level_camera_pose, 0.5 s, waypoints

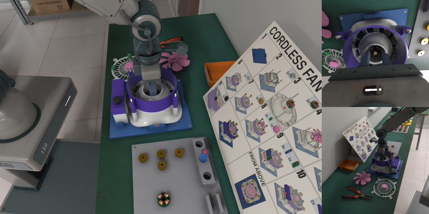R -47 469 441, 0 100 0, 12 0 -99, 32. Camera 542, -4 78 62, 100 5 0
R488617360500600500512500401032

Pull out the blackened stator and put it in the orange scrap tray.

R488619360500600500512500401032
